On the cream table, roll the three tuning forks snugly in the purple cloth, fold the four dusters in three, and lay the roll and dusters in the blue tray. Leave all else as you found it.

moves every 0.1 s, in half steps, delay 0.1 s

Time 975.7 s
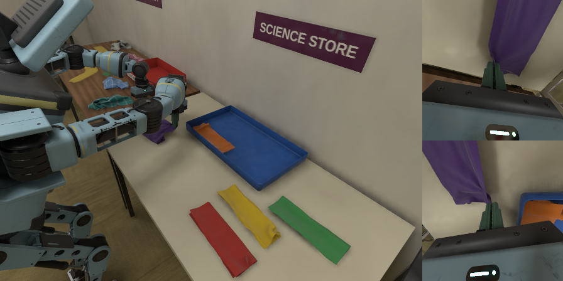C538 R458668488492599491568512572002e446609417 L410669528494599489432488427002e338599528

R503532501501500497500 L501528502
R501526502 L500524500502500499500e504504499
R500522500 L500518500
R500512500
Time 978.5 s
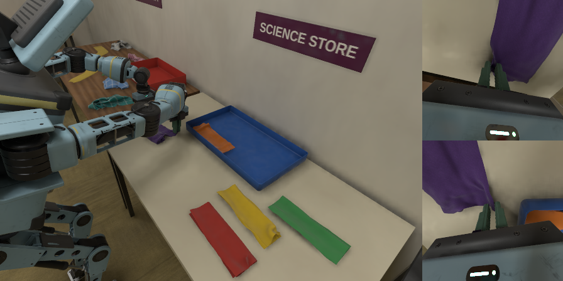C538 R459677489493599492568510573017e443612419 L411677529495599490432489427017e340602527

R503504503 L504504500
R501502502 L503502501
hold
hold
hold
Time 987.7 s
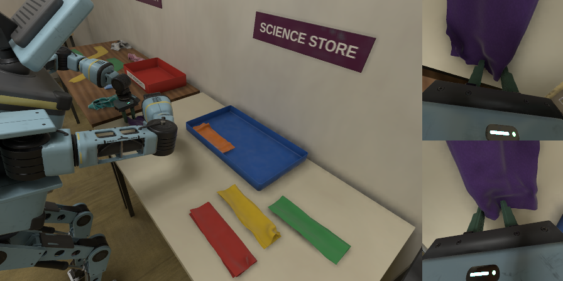C538 R440680474500600501568499573031e460616400 L392680519500600500431500427035e320601532

hold
R500504500500500500497 L500504500499500503497
hold
R500504500498500501497 L498502501500500500497
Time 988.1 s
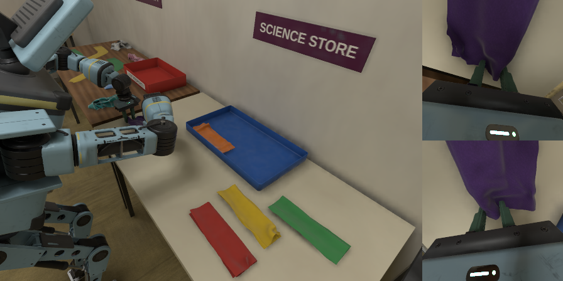C538 R440680474501600501568499573028e460617400 L392679519500600500431500427032e320601532

hold
R499506498500500500497 L500502500500500500497
hold
R499504498498500501497 L500504500498500501497
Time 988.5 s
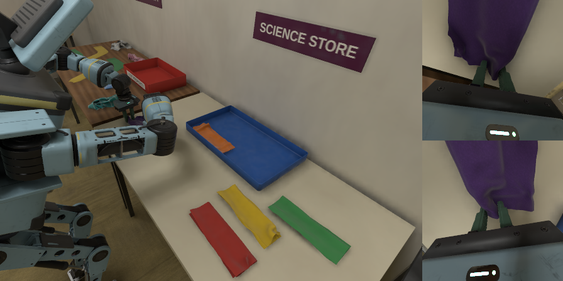C538 R439680474501600501568499573023e460617400 L392679519500600500431500427026e320601532

hold
L500502500500500500497
hold
R502504499500500500497 L500502500500500500497
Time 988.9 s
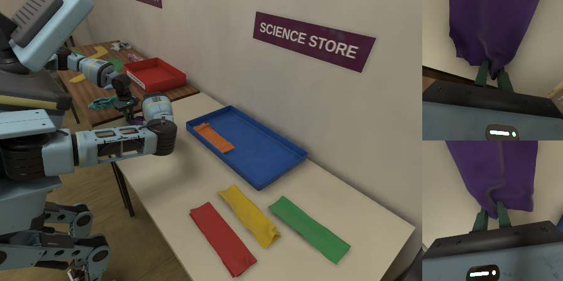C538 R439680474500600500568500573020e460616400 L392679519500600500431500427020e320601532

hold
R499504498500500500497 L500504500500500500497
hold
R500504500498500501497 L498502501
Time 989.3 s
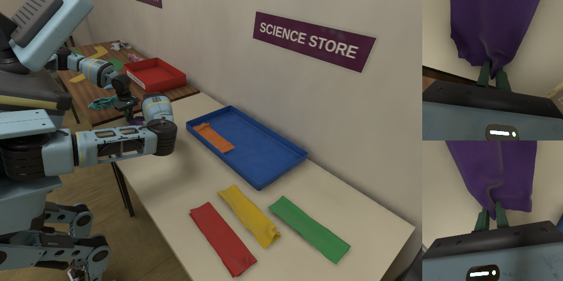C538 R439680474501600501568499573014e460617400 L392680519500600500431500427014e320601532

hold
R502504499500500500497 L500502500499500503497
hold
R501504497500502500497 L500504500500500500497
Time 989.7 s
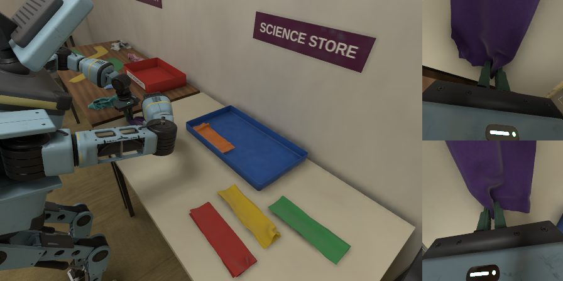C538 R439680474501600501568499573008e460617400 L392679519500600500431499427011e320601532

hold
R500506500 L500502500500500500497
hold
R502504499
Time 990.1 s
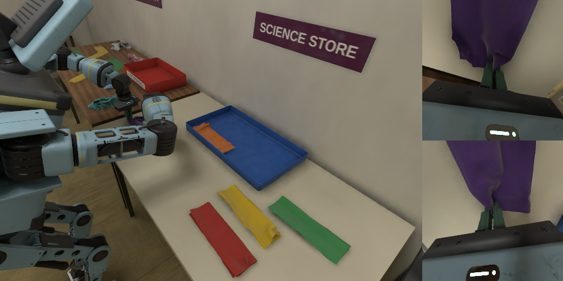C538 R439680474501600501569499573005e460617400 L392679519500600500431500427004e320601532

R502504499498500501507
hold
L501502502500500500507
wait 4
R500504500500500500490 L501502502500500500490
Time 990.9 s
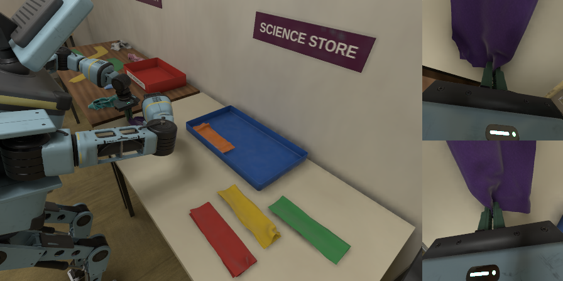C538 R439680474500600500569500573005e460617400 L392679519500600500431500427004e320601532

hold
hold
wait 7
R502498499 L500498500
R500492500 L500492500
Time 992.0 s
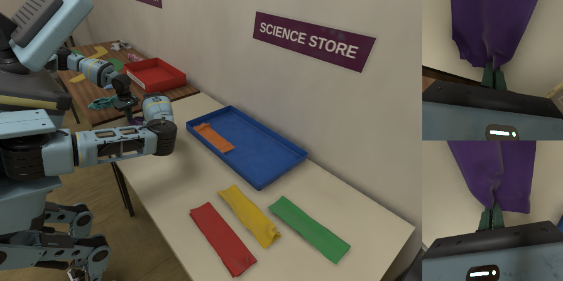C538 R439680474500600500569500573004e460617400 L392679519500600500431500427003e320601532

R500486500 L500486500
R500482500 L502482499
R501480502 L502482499
R499480503501500502500 L502482499497500499500
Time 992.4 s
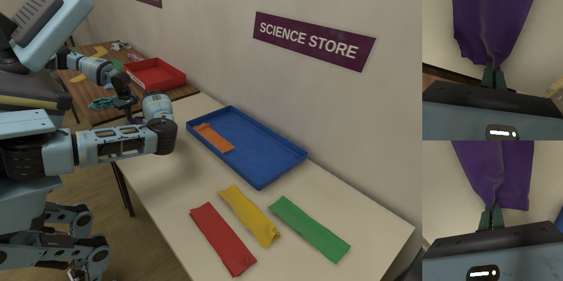C538 R439676474500600500569500573004e460615400 L392676519500600500431500427003e319600532

R498480501504500505500 L502480499496500495500
R500480500505500507500 L500480500495500493500
R500482500505500507500 L500482500494500496500
R500486500504500505500 L500486500494500496500
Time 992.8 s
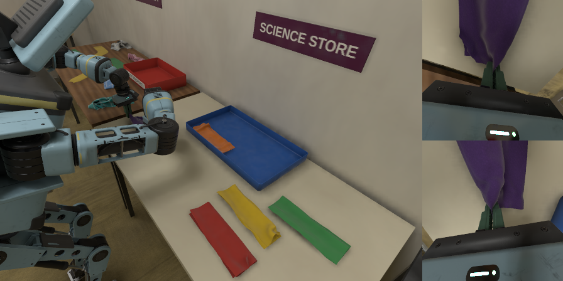C538 R439672474496600503569500573004e462614398 L392672519503600496431500427003e316599533

L500492500
hold
L500498500
hold
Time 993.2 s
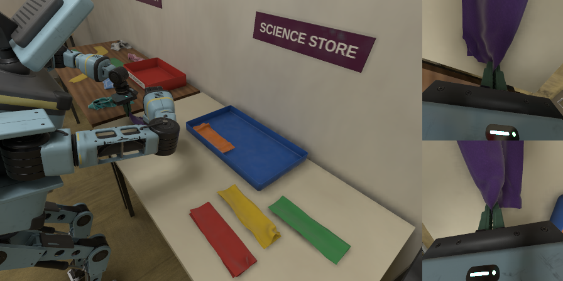C538 R439672474495600504569500573004e462614398 L392671519505600495431500427003e315599533

hold
hold
R500498500
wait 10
R501488497503500503500 L502490499497500497500
R500478496507502506500 L504478499493502494500
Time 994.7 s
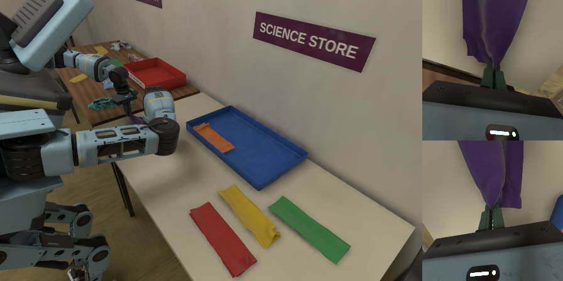C538 R439671474495600504569500573004e462614397 L392671519505600495431500427003e315599533

R502470493509502507500 L503470497493502492500
R503466490510502509500 L505466496493502492500
R503462490508502510500 L507464497490502491500
R505462490508504510500 L507462497490504491500
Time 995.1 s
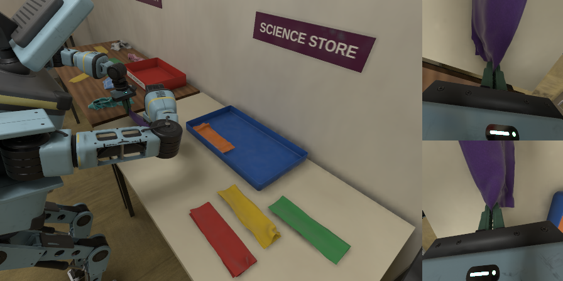C538 R439664472488599512570500571004e466613392 L394664518512599488430500428003e312598533

R505464490507504508500 L507464497493504492500
R505466490507502508500e514486475 L509466495493504492500e494486500
R508464486507502508500 L510466492493502492500
R509464484507504508500 L512464491493502494500
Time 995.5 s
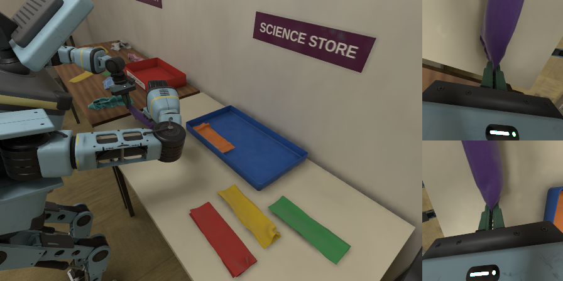C538 R440657471484597517571499570004e469611386 L395657517516597483428500430003e310595533

R509464484507504506500 L514462491492504495500
R511464483507504506500 L514464491492504495500
R509466484507504506500 L514466491493504494500
R509470484505502507500 L514470491495504493500
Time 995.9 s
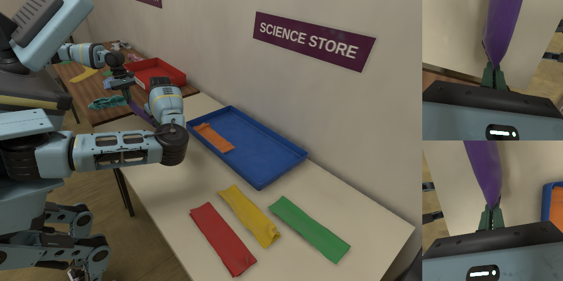C538 R443649467480595524574499567004e471609380 L399649515521595477427499432003e310594533

R508476486504502505500 L510476492496502495500
R507480491503502503500 L506482493497502497500
L503488497
R501496497 L502494499
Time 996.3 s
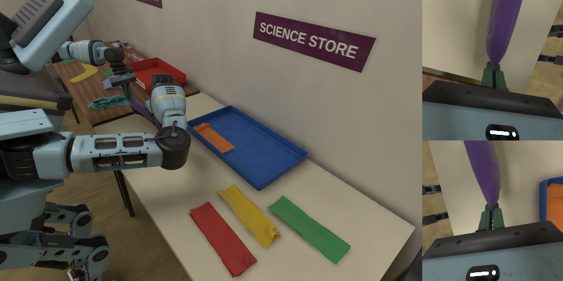C538 R444645465478594526575499567004e472608377 L400645513523594475426500433003e311593533

hold
hold
hold
hold
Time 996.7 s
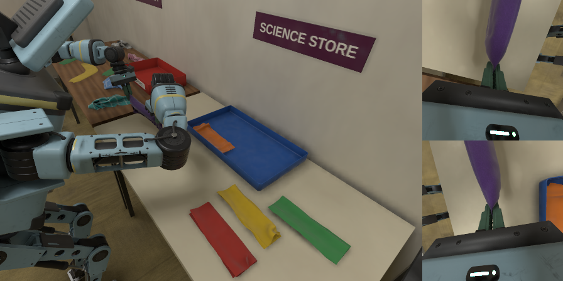C538 R444645464477594526575500567004e472608377 L400645513523594474426500433003e311593533

hold
hold
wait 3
B501498500
B503495500
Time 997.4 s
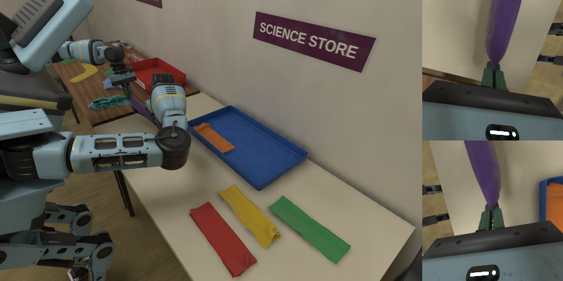C538 R444645464478594526575500567004e473608377 L400645513523594474426500433003e311593533

B506490500
B509486500
B512481500
B514478500
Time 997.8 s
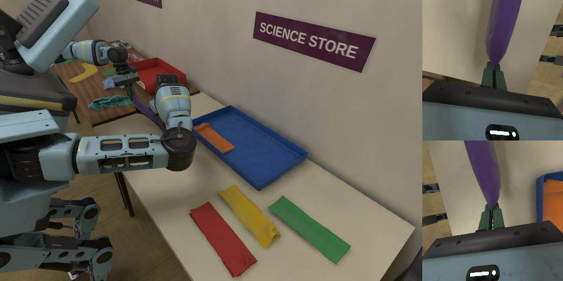C538 R450645463478594526574500567004e479608375 L407645511523594474426500433003e318593531

B516474500
B518471501
B520468501
B522466500
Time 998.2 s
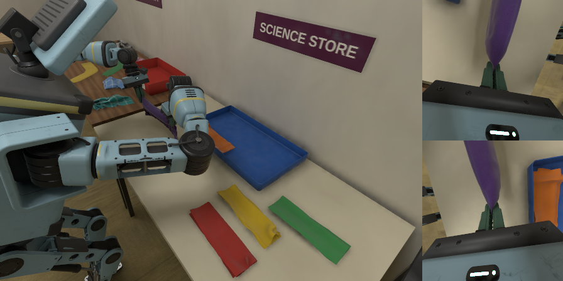C538 R464645458478594526574500567004e493608371 L420645507523594474426500433003e331593527

B523464500
B523463500
B523462500
B524462500
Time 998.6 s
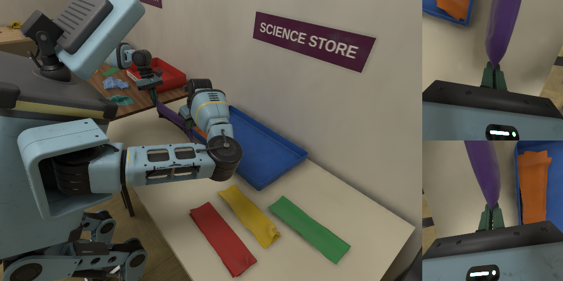C538 R484645452477594526574500567004e511608366 L441645501523594474426500433003e349593521

B524462501
B523463501
B522464500
B521466500
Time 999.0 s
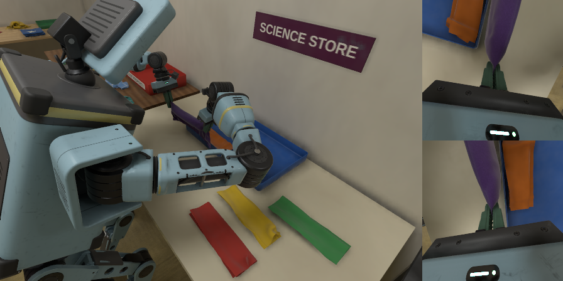C538 R502645447477594526574500567004e529608360 L459645496523594475426500433003e367593516

B520469500
B518472500
B516475500
B514478501
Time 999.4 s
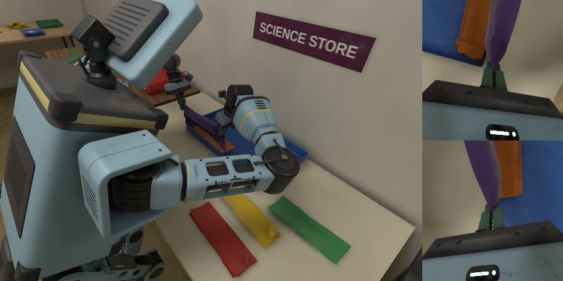C538 R515645444477594526574500567004e543608356 L471645492523594475426500433003e381593512

B512482501
B509486500
B506490500
hold
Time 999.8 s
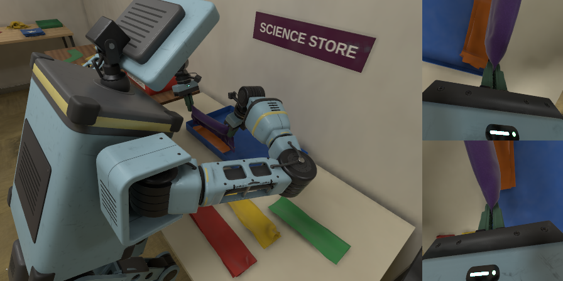C538 R522645442477594526574500567004e550608354 L478645490523594475426500433003e389593510

hold
hold
hold
hold
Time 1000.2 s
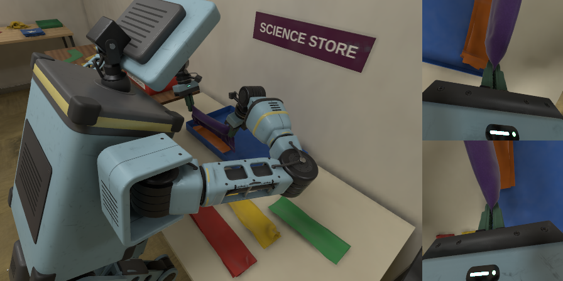C538 R521645442477594526574500567004e550608354 L478645490523594475426500433003e389593510

hold
hold
hold
hold
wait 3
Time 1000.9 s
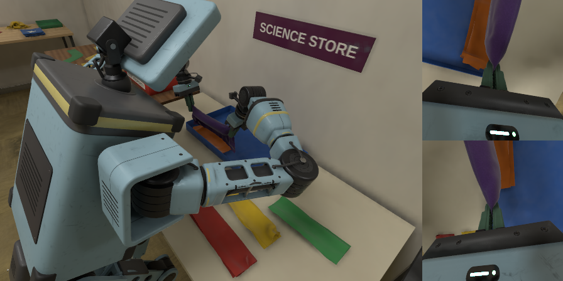C538 R522645442477594526574500567004e551608354 L478645490523594475426500433003e389593510

R509498501 L509498501
R518500502499502498500 L520500503502502499500
R526500501501502497500 L527500504
R529500502501502497500 L530500506504502499500
R531500503501502497500 L534498506
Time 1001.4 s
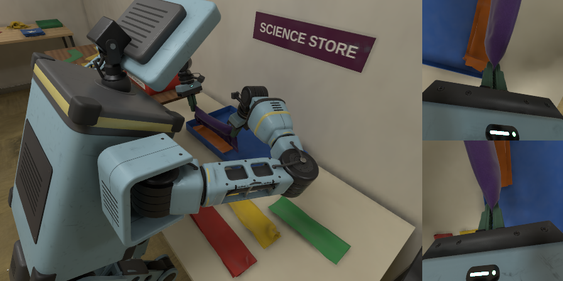C538 R526645442479594526575499566004e551608354 L482645491523594475425501434003e394593509

R533500502500502496500 L537500507504502499500
R537500503500502496500 L537500507504502499500
R537500503501502497500 L539502506504502499500
R538500505501502497500 L540502508503502497500
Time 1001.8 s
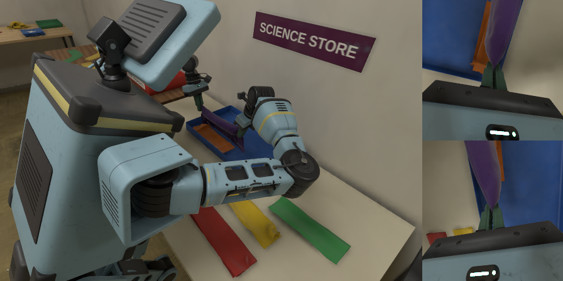C538 R533646443481595527576497565004e551608353 L490645492523595477424503435003e402594508

R538502505500504496500 L540502510503502497500
R536500505500504496500 L540500510504502499500e538494492
R536502505500502496500e502494499 L540500508504502499500e540492487
R536502503501502497500 L539502506504502499500
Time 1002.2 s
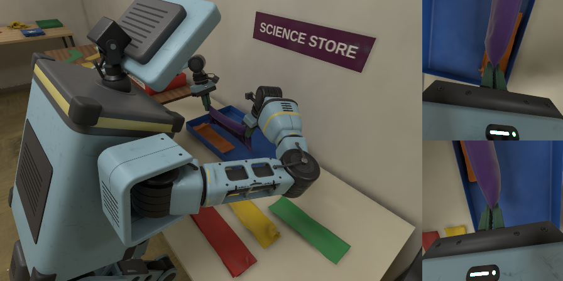C538 R541646444484595527577495564004e551608354 L499646494524595479423505436003e410593507

R534498506503502497500 L538500509506502498500
R534510504500502496500 L538510509504502499500
R536510505500502496500 L540508508504502499500
R536512505499502496500 L540512508504502499500
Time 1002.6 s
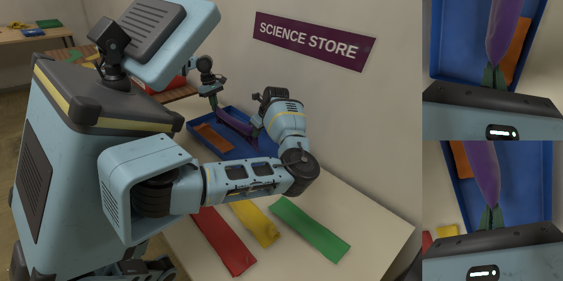C538 R548647445487595528577492563004e551607354 L508647496524595481422507437003e419594504

R536516505499502496500 L538514509504502499500
R534518506500502496500 L536518510504502499500
R531520507500504496500 L534520511504502499500
R527522509 L528524513504500499500
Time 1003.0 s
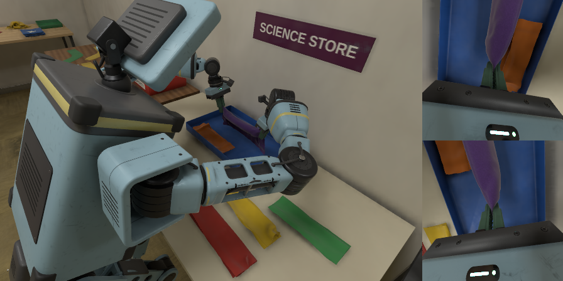C538 R556651446490596528578491562004e550608356 L516651498525595483422509439003e427597500

R521526511500502496500 L522524513504500499500
R517530511 L516530513504500500500
R514534509500500496500 L513534512504500500500e517510489
R517534511500500496500 L516534513504500499500e519510488
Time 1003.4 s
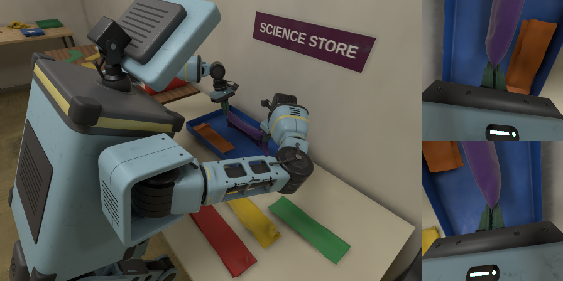C538 R561657449492596528579489561004e549611359 L520658500524596485421511439003e431600497

R518530514500502496500 L519528516506500498500
R524524519500502494500 L524526519508500499500
R528522522499500492500 L525522520508500499500
R527518520499500492500 L525518520507500497500
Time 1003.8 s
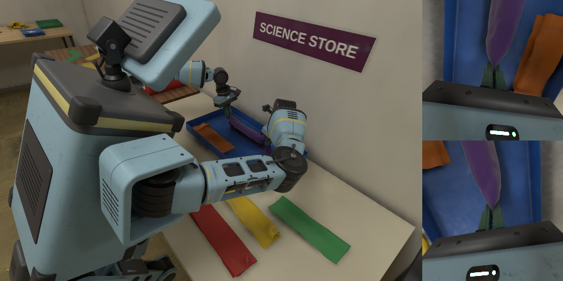C538 R565664452496596527578486561004e546612364 L525664504525596489421514440003e437603493

R524516519500502494500 L525514520506498498500
R524512519502502493500 L525512520506498498500
R524512519 L524512519506500498500
R520508514500500496500 L521510516506500498500
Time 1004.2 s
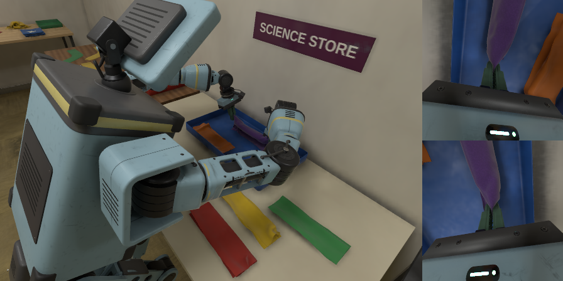C538 R570668456500596527578483560004e543613370 L530668508526596493422517440003e444605487

R516506509 L515506511
R508502505501500497500 L509500507
hold
R500498500 L500498500
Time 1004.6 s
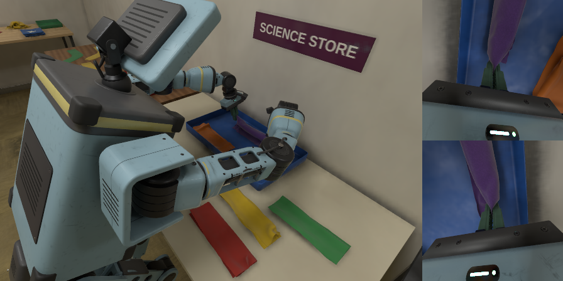C538 R573669458502596528578481560004e542613373 L533669510527596495422518440003e448606483

hold
hold
hold
R505502502504500494500 L503502503504500494500
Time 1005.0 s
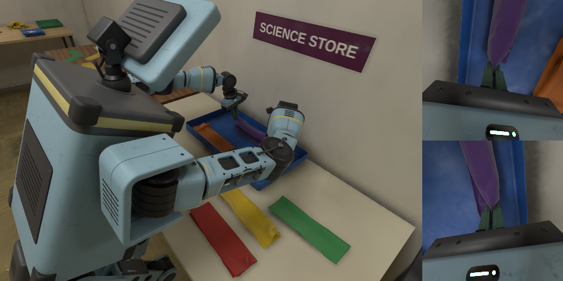C538 R573669458502596528577481560004e542613373 L533669510527596495422518440003e448606483

R511504506506502489500 L507506508509500490500
R512508508507502484500e508500486 L510510509513500489500
R512508508508502482500e507500484 L512510508514500486500
R514508508511502483500e506506483 L510508509514498486500
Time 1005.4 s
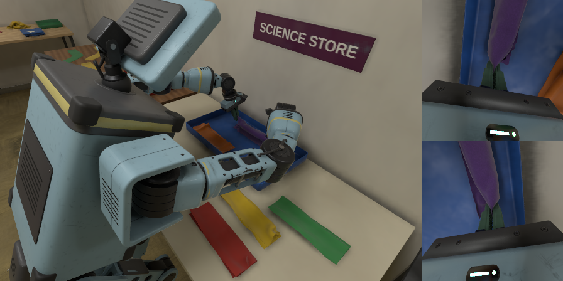C538 R575671460511594531576472559004e543613370 L535671512533594502424528441003e444607487

R511508506509502484500e507508484 L508506510515498488500
R508510505509502484500e507508484 L507510506515498488500
R507508506509502484500 L507508506515500488500
R504504505508500486500 L506506504513500489500
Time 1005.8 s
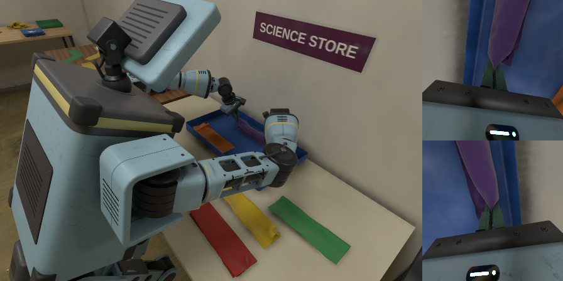C538 R578672462524589538572458555004e544615367 L537673514543589514428543445003e440607490

R501508502505500490500 L501508502508498493500
R503502501 L501502502505500496500
R500500500501500497500
hold
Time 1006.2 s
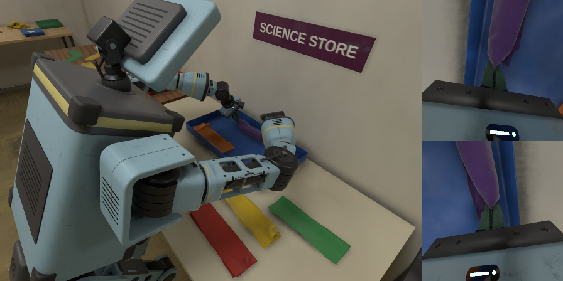C538 R578674462528587540570453554004e545616366 L538674514546587518430547446003e439608491

hold
hold
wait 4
R500502500498502501500 L499502498498498501500
R500504500496502501500 L499504498498498505500
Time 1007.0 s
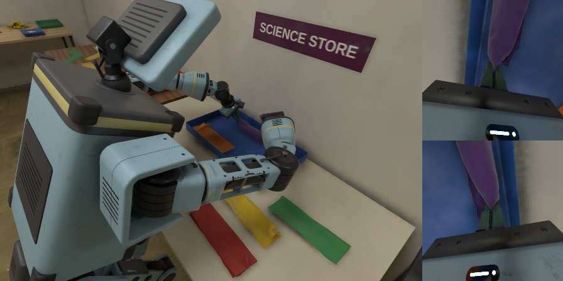C538 R578674462528587540570453554004e544616367 L537674514545587517430547446003e439608491

R499506498494502502500 L499506498498498507500
R499508496493502503500 L499506496498498507500
R499508498493502503500 L499506496498498507500
R497504499494502502500 L499504498500498504500
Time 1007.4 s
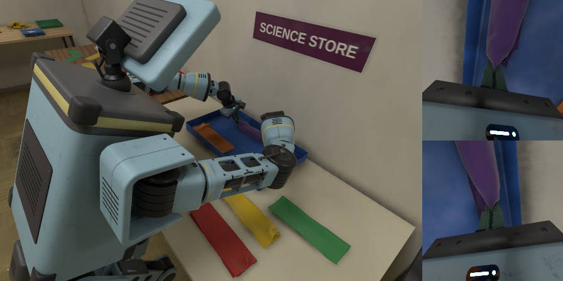C538 R578675462527590535572457555004e543616369 L537675513541590517429543444003e442608489

R499502498
L500502500501500502500
hold
hold
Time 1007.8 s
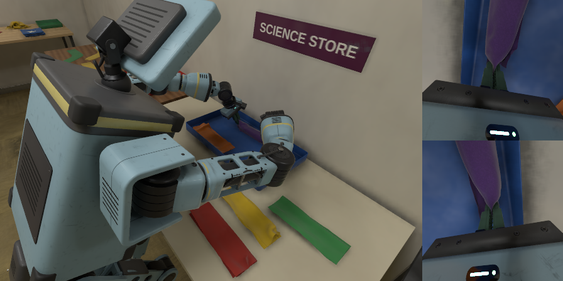C538 R577676461526591533572459555004e543616370 L537676513539591517428541444003e443608488

hold
R501500502498500501510 L501498502500500500510
L501498502498500501511
R501498502499498503500 L501498502
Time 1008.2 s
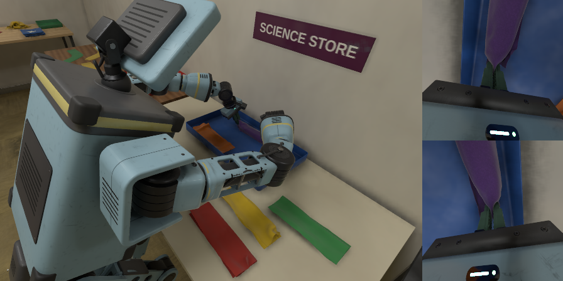C538 R578676462526591532572459556014e542616371 L537676513538591516428541444013e443608487

R500498500499498503508 L498498501499500503508
L500498500
R500498500498500501500 L501496502
hold
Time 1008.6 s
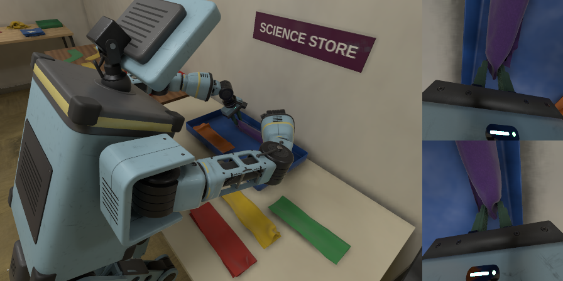C538 R578675462524591532572461557022e542615371 L537675513537591516428539443022e444608487

hold
hold
R498486494501500502503 L497486497499500503503e498484505
R496470489499500503506 L490472495499500503505e494474511
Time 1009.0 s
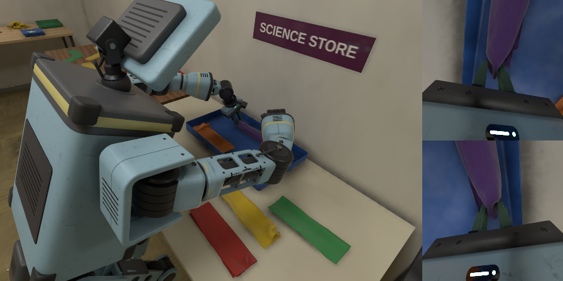C538 R577674461524592532573462557025e543615371 L537674513537592515427539443026e443607487

R494458483499500503500 L485460495497500503500e487470516
R489454483498500505500 L481456495496502506503
R488464475497500508500 L476464492496502506500
R488456475498500507505 L474456493495502504500
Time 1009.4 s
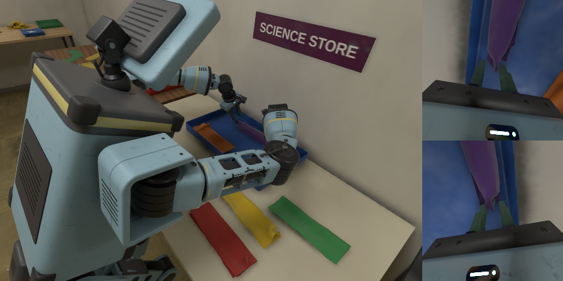C538 R576667458521593530574464557028e546611366 L534667512534593513426535443030e440601491

R485458467498500507500 L465460492491500505500
R482458464497498510500 L460458490490500506505
R480460458496498512500 L455458489490502506500
R478458459496500512505 L455458489490502506500
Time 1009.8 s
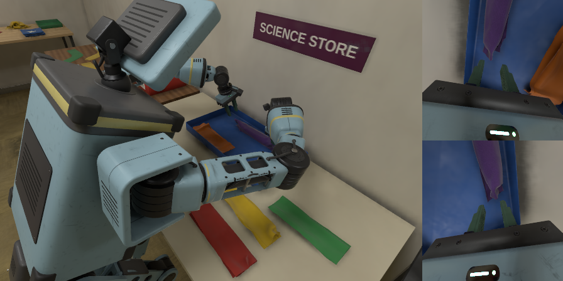C538 R572657451515594529575470558033e549607358 L526657510531595508425530441035e432596497

R480462460495500510500 L456464491490502506500
R481468462497498510500e511480468 L460468490491502504505
R483476468497498510500 L465476492493500505500
R486480475498498507500 L474480493493500505500
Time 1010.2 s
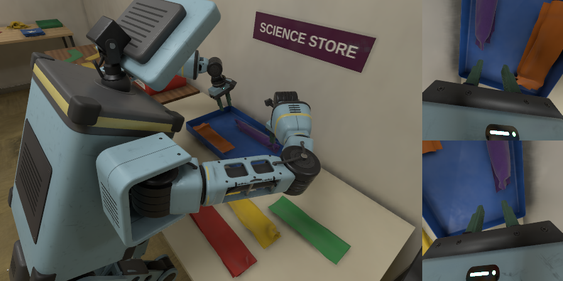C538 R568650442508596527577476559038e552604351 L517650508528596501423523441040e424592501

R493490488498500505500 L486490497
R499496496499500503503 L496496500
hold
L500500500
